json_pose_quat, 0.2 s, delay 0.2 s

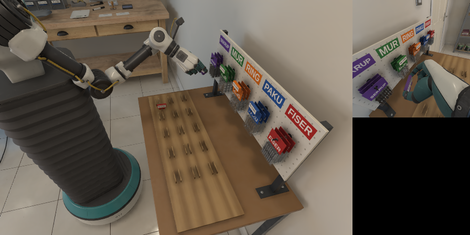R 598 -313 270, 71 -3 -71, -4 -100 0, 29, tips 16 15 124, 16 74 126, 6 45 63, -10 43 56, -22 42 51. Base. Camera 97 -874 716, 38 59 -71, 83 -55 -1
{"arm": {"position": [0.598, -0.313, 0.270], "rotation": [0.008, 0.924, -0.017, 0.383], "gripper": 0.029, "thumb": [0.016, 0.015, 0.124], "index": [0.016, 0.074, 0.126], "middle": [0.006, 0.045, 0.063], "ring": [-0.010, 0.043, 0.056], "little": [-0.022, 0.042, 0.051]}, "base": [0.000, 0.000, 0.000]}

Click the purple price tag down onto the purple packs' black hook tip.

{"arm": {"position": [0.600, -0.308, 0.270], "rotation": [0.009, 0.924, -0.016, 0.383], "gripper": 0.014, "thumb": [0.018, 0.037, 0.120], "index": [0.018, 0.051, 0.120], "little": [-0.021, 0.041, 0.051]}}
